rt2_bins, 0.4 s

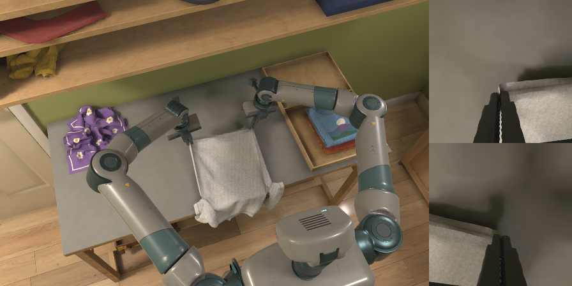R 685 -131 874, 9 14 -99, 2 -99 -14, 3. L 691 133 875, 9 -14 -99, 2 -99 14, 4. Base. Camera -53 260 2191, 47 -15 -87, -31 -95 -1

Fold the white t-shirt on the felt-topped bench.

0 186 127 110 127 113 126 255 185 127 111 129 113 130 242 128 128 128
